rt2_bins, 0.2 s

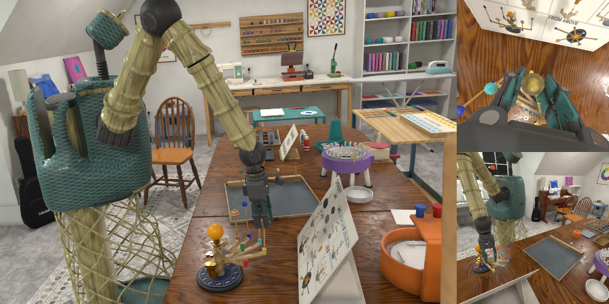R 498 -619 951, 9 -5 -99, -52 -85 0, 39. Base. Camera 132 -1646 1560, 24 92 -32, 96 -27 -8

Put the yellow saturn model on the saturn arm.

0 127 128 127 128 127 128 255 128 128 128
